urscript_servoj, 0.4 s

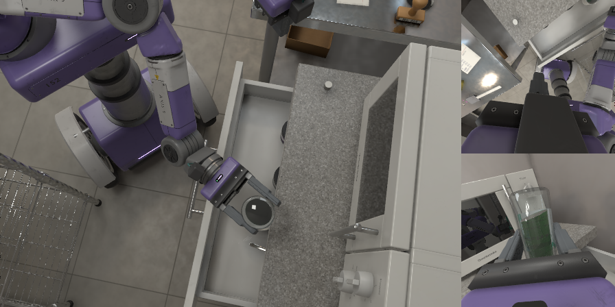R joints -59 107 -55 87 43 -65 -140, 631 92 231, 96 24 16, 27 -95 -18, 60. L joints 10 8 0 113 -23 59 3, 378 295 371, 0 0 -100, 0 -100 0, 0. Torso joints 280. Camera 675 -11 1040, -22 14 -97, 56 83 0
servoj([-1.0302, 1.8748, -0.9615, 1.5157, 0.7547, -1.1260, -2.4413]) # right
rq_move(93) # right
servoj([0.1690, 0.1323, 0.0034, 1.9662, -0.4077, 1.0239, 0.0458]) # left
rq_move(255) # left
set_torso([0.280])

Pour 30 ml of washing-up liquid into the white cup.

servoj([-1.0567, 1.8015, -0.9729, 1.5889, 0.7072, -1.1178, -2.3738]) # right
rq_move(119) # right
servoj([0.1689, 0.1299, 0.0034, 1.9687, -0.4079, 1.0231, 0.0460]) # left
